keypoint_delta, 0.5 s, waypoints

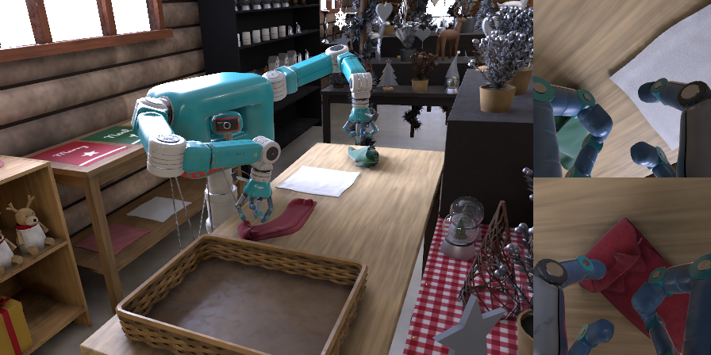R -79 592 1199, -23 97 -6, 95 24 22, 43, tips 0 -28 121, 19 0 91, 0 28 124, -19 0 91. L 319 493 1604, 0 100 0, -36 0 -93, 37, tips 0 27 120, 19 0 91, 0 -23 123, -19 0 91. Base. Camera 1445, -2 36 93, 100 7 0

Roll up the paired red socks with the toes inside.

R442465487571524514565488514t500500500i500500500m500500500r500500500 L499500502503500501500501493t500499500i500500500m500500500r500500500 B500500501
